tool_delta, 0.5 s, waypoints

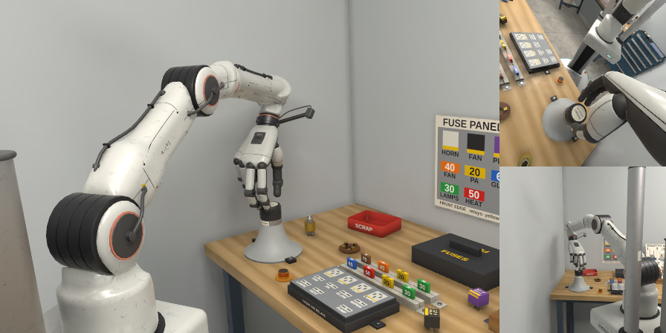R 28 377 1247, 8 99 12, -51 15 -84, 60, tips 22 27 176, 34 108 178, 9 109 177, -14 57 93, -30 55 84. Base. Camera 536, -2 22 97, 100 7 0

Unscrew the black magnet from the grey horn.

R500505526500500500503t500497501i500501500m500500501r500500501l500500501 B500500500
